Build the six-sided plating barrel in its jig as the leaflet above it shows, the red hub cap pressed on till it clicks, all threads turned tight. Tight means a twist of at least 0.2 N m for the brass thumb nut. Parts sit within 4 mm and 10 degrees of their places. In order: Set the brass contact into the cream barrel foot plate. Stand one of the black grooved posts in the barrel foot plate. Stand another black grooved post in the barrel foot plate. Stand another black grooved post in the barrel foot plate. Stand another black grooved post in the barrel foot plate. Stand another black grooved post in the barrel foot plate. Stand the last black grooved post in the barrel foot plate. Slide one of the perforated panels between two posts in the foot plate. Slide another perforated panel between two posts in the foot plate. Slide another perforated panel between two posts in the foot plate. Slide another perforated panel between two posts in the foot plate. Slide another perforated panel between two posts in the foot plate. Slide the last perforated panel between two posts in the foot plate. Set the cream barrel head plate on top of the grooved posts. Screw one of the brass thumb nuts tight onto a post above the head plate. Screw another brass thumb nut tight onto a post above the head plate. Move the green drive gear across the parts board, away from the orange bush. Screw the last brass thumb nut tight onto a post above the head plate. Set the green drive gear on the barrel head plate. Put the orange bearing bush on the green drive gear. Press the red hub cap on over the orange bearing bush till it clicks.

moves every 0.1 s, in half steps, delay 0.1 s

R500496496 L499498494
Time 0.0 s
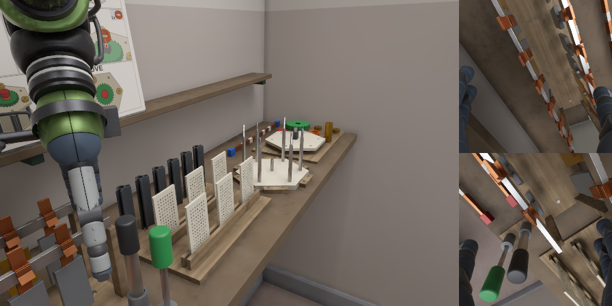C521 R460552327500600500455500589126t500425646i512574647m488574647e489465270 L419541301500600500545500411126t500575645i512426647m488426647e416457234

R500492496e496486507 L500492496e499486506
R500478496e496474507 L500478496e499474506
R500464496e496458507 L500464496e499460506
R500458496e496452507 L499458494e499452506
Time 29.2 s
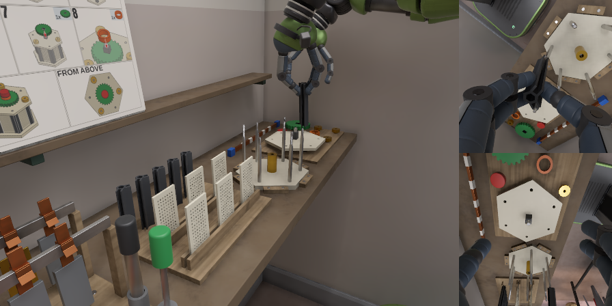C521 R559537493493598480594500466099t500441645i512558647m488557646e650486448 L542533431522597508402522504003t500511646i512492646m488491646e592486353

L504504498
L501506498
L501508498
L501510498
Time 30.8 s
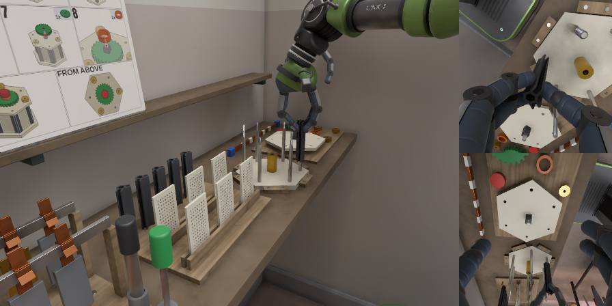C521 R559537493493598480594500466099t500441645i512558647m488557646e650486448 L542558431517598506401517503003t500511646i512491646m488491646e592486353

L501516498
hold
hold
hold
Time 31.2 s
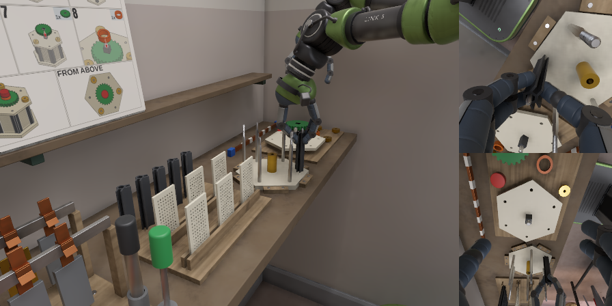C521 R560537493493598480594500466099t500441645i512558647m488557646e650486448 L542563431516598507401516504003t500511646i512491646m488491646e592486353

hold
hold
L501500498
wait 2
L501502498t500496498i500503499m500503499
Lt500501500i500501500m500501500
Lt500502500i500499500m500499500
L501500498t500503500i500497500m500497500
Lt500503500i500496500m500496500
L501492498t500507500i500491500m500491500
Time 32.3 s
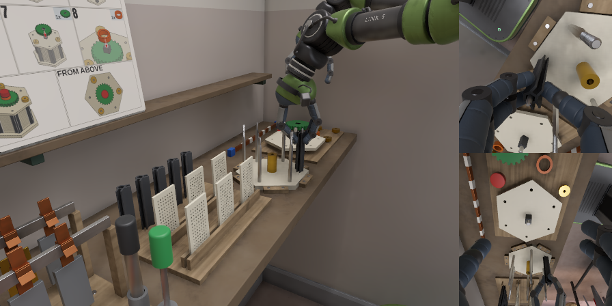C521 R560537493493598480594500466099t500441645i512558647m488557646e650486448 L542563431516598507401516504007t500514646i512490646m488490647e592486353

L501470498t500511500i500485500m500485500
L501446498499502502500t500509500i500489500m500489500
L498426499498506503500
L489420495495510504500
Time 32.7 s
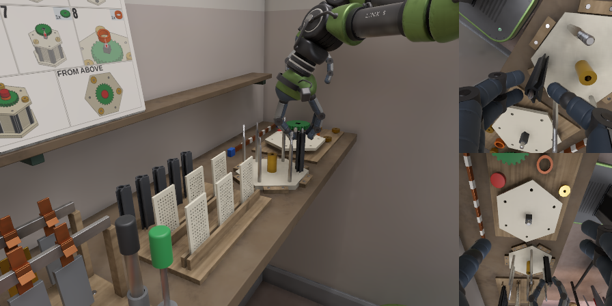C521 R559537493493598480594500466099t500441645i512558647m488557646e650486448 L542559431516598507401516504028t500523646i512478647m488477647e592486352

L454432483487516506500
L413452469479524511500
L380474458475526513500
L363490452475526517500
